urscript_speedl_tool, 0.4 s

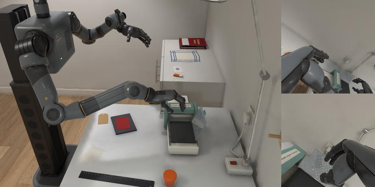R 144 637 900, 51 86 3, 86 -51 3, 32, tips 16 22 124, 26 70 125, 6 71 125, -15 71 121. L -21 451 1276, 25 34 -91, -93 -17 -32, 96, tips 17 13 122, 29 -106 124, 6 -107 125, -18 -107 121. Camera 1574, -1 53 85, 100 2 0

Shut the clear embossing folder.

speedl(in_tool([-0.038, 0.190, 0.105, 0.10, -0.02, 0.04]), a=5) # right
rq_move(170) # right
set_thumb([0.000, 0.000, 0.000]) # right
set_index([0.000, 0.000, 0.000]) # right
set_middle([0.000, 0.000, 0.000]) # right
set_ring([0.000, 0.000, 0.000]) # right
speedl(in_tool([0.000, 0.000, 0.000, 0.00, 0.00, 0.00]), a=5) # left
rq_move(0) # left
set_thumb([0.000, 0.000, 0.000]) # left
set_index([0.000, 0.000, 0.000]) # left
set_middle([0.000, 0.000, 0.000]) # left
set_ring([0.000, 0.000, 0.000]) # left
